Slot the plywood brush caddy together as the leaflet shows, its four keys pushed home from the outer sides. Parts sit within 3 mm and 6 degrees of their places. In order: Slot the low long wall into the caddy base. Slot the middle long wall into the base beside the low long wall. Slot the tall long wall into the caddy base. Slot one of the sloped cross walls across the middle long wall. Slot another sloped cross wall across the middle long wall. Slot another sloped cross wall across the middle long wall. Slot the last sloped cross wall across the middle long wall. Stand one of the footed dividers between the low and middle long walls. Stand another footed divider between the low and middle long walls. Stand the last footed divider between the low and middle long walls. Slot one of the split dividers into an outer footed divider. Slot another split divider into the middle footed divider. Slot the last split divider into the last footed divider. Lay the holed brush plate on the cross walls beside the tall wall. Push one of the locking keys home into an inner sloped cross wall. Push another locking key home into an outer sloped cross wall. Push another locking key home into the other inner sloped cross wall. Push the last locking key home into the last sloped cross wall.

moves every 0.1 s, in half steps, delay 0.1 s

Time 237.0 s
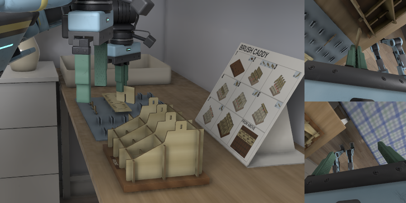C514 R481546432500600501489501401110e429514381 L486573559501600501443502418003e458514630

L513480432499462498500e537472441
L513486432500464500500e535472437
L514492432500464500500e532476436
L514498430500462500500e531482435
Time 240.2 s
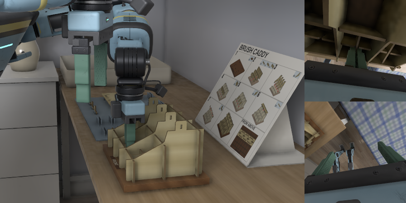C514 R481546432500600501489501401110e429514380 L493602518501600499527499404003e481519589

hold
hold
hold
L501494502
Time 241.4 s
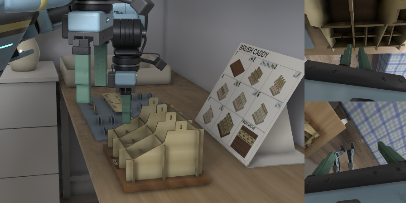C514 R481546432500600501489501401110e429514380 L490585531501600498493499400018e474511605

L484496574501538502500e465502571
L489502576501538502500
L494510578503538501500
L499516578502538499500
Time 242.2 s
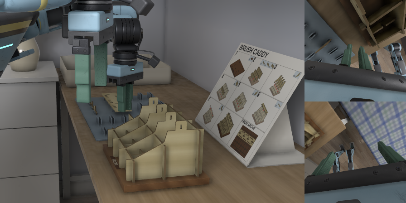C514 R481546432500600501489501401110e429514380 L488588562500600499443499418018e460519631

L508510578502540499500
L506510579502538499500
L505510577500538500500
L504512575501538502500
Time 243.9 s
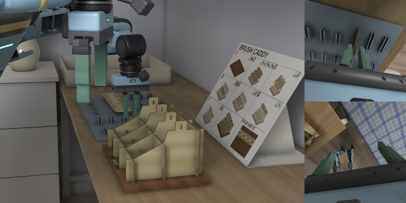C514 R481546432500600501489501401110e429514380 L490603594501600500404501472018e439531648

hold
hold
L500500500500500500482
hold
L500500500
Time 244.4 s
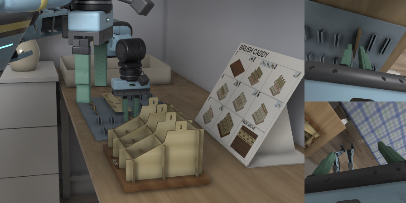C514 R481546432500600501489501401110e429514380 L490605594501600500404501472017e439531648

hold
L500496500
L500472500
L499450498500498500500
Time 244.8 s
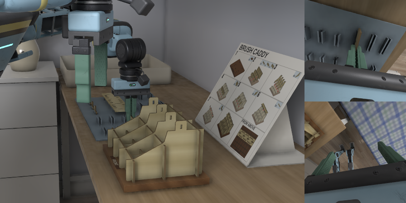C514 R481546432500600501489501401110e429514380 L490605594501600500404501472003e439531648

L499446489500486500500
L499452478500470500500
L501456464500464500500e522476485
L500458453500464500500e530468479
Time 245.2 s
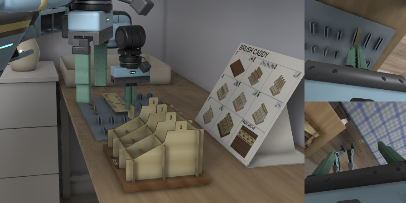C514 R481546432500600501489501401110e429514380 L490593590502600500409501458003e440527647

L500458447500462500500
L499458445500462500500
L499460445500462500500
L499462445500462500500
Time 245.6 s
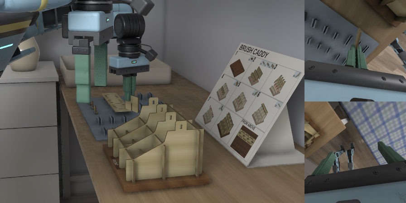C514 R481546432500600501489501401110e429514381 L490583579502600500425501434003e447521642

L500464447500464500500
L499462445500464500500
L499464445498462501500e531464461
L499468445498462501500
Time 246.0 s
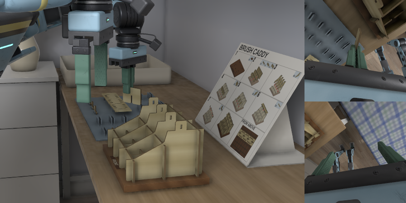C514 R481546432500600501489501401110e429514381 L489576569501600501443501418003e453516636

L499474445500462500500
L499478445500464500500
L499484445500464500500
L499490445500462500500
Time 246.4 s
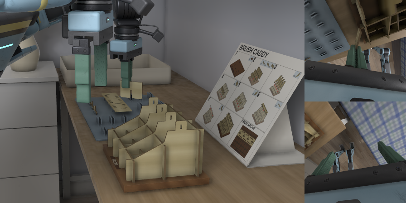C514 R481546432500600501489501401110e429514381 L489570557500600501468501405003e459509627

L499498445500462500500e525478455
L500506447499464498500e523478454
L500510447499464498500e523484454
L500514447498464501500e523488454
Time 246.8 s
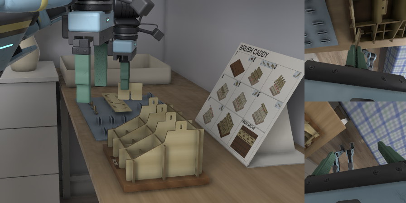C514 R481546432500600501489501401110e429514381 L488570545500600501496501400003e465504617

L498526459498466501500e521498464
L499534474499472498500
L499536487499480498500
L500532496500486500500
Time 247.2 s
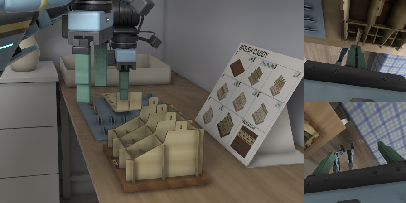C514 R481546432500600501489501401110e429514381 L488575536500600500521500402003e469504609

L500518500
hold
hold
L500500500
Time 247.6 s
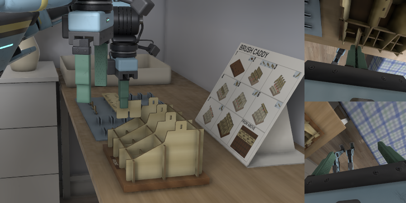C514 R481546432500600501489501401110e429514380 L488579536500600500527500404003e470505608

L501502502
L502508504
L503516507499500498500
L503518505
L501520502
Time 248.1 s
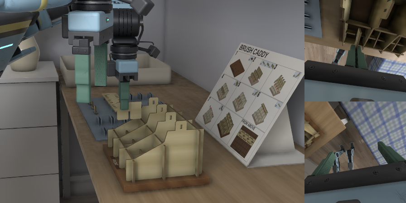C514 R481546432500600501489501401110e429514380 L488581537501600500527500404003e471506608

L500528500
L498538501
L498544501e509518496
L500546500e510518493
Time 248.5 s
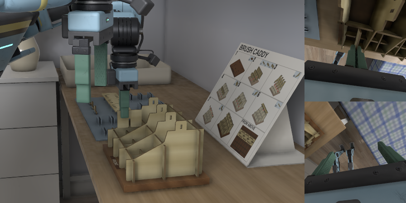C514 R481546432500600501489501401110e429514380 L488587537501600500527500404003e472509608

L502544499e510518493
L500544500e510520493
L500544500e509518491
L500540500
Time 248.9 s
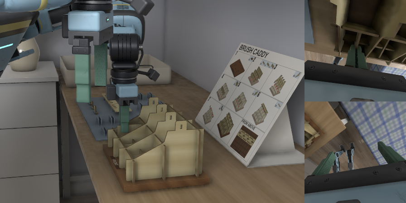C514 R481546432500600501489501401110e429514380 L488598537501600500527500404003e475514606

L500524500
hold
L500504500
hold
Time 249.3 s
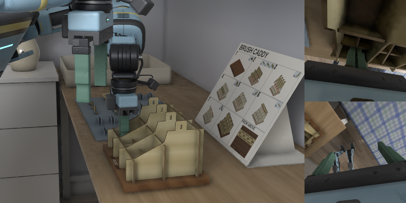C514 R481546432500600501489501401110e429514381 L489602537501600500527500404003e475516606

L500504500500500500515
hold
hold
hold
L500494500
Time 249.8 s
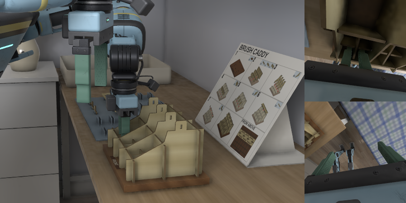C514 R481546432500600501489501401110e429514380 L489602537501600500527500404018e475516605

L500472500
L499446503500502500540
L499432512500516500540
L497432526500530500540
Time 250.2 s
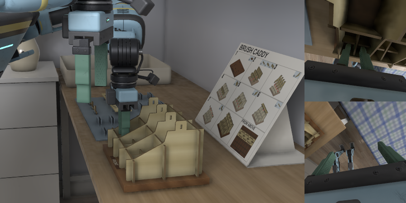C514 R482546432500600501489501401110e429514381 L488596537501600500526500403032e474513607

L493456561500534500530e460486561
L489482591501534502500e447500584
L487500605501532502500e440526594
L486506608501532502500e432548600
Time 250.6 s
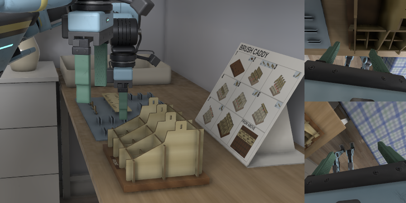C514 R481546432500600501489501401110e429514380 L487587549501600500503500400076e466511620

L486512608501532502500
L486512608500530500500
L486512608500530500500
L485512606501532502500
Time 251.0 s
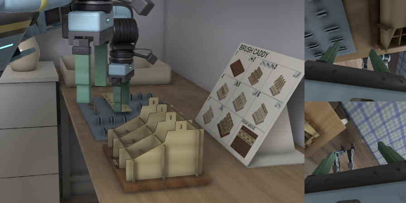C514 R482546432500600501489501401110e429514380 L484589573501600499479499402076e449521640

L485512606501532502500
L486512608502530499500
L486512608502530499500
L486512608501532502500
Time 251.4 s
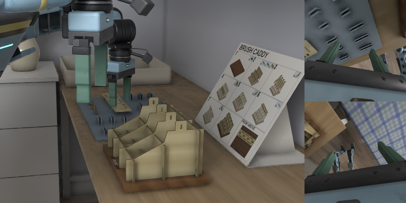C514 R481546432500600501489501401110e429514380 L482591596501600499457499410076e429531653

L486512608501532502500
L486512608500532500500
L486512608502532499500
L487512605503532501500
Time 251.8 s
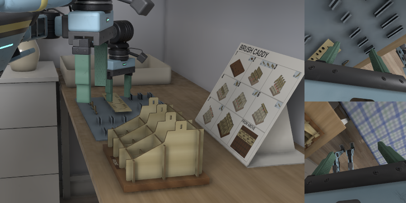C514 R481546432500600501489501401110e429514380 L479594623500600499434499424076e408541657

L488512607503532501500e458522500
L488512607500530500500e460522499
L487512605500530500500e471516498
L485512606500532500500e479508499
